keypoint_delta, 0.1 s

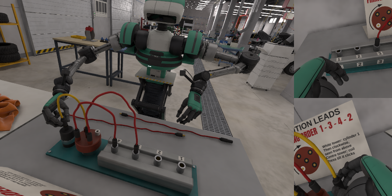R -294 395 450, 68 53 -50, -58 -1 -81, 10, tips 24 35 123, 26 61 125, 7 59 124, -10 43 56, -22 42 51. L 196 378 529, -42 91 -2, -3 1 100, 25, tips 16 -27 124, 24 -67 126, 6 -67 125, -10 -40 66, -21 -39 59. Base. Camera 523, 6 48 88, 99 -11 0

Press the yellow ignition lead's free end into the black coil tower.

R502510499495502495507502511t497537480i495480492m498482491r500500500l500500500 L500501498500499496499499505t500500500r500500499l500500500 B500500500
